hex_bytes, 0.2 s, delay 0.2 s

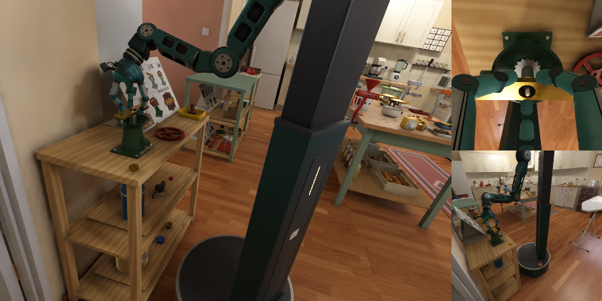R -290 281 807, 0 100 0, 69 0 72, 36, tips 0 -23 150, 19 11 150, -29 17 153. Base. Camera 438, 7 43 90, 99 -15 0

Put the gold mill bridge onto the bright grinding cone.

8067FC8137D17A07FFDB5800800800800800800800800800800800800
